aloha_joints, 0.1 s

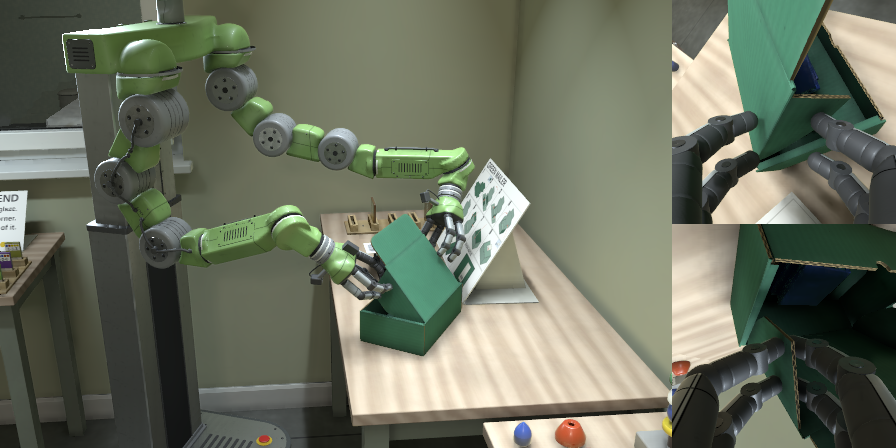R joints 3 -33 53 90 44 -73 -78, 563 -131 920, 73 32 -61, -19 94 27, 0, tips 18 -6 145, 18 8 148, -18 7 145, -18 -9 147. L joints 6 42 25 24 85 -121 -1, 650 89 919, -6 -69 -73, -78 49 -40, 41, tips 19 29 147, 18 -29 147, -18 -28 146, -18 29 147. Torso joints 708. Base. Camera 896 -1545 1599, -28 90 -34, 96 29 -2
[0.108, 0.729, 0.433, 0.419, 1.476, -2.115, -0.025, 0.33, 0.019, 0.029, 0.147, 0.018, -0.029, 0.147, -0.018, -0.028, 0.146, -0.018, 0.029, 0.147, 0.046, -0.573, 0.917, 1.566, 0.765, -1.276, -1.358, 0.00, 0.018, -0.006, 0.145, 0.018, 0.008, 0.148, -0.018, 0.007, 0.145, -0.018, -0.009, 0.147, 0.708, 0.000, 0.000, 0.000]

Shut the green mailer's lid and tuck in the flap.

[0.082, 0.702, 0.457, 0.434, 1.475, -2.102, -0.005, 0.23, 0.019, 0.020, 0.145, 0.018, -0.018, 0.144, -0.018, -0.018, 0.144, -0.018, 0.018, 0.144, 0.049, -0.570, 0.917, 1.562, 0.773, -1.280, -1.360, 0.00, 0.018, 0.000, 0.142, 0.018, -0.011, 0.138, -0.018, -0.011, 0.135, -0.018, 0.004, 0.142, 0.708, 0.000, 0.000, 0.000]
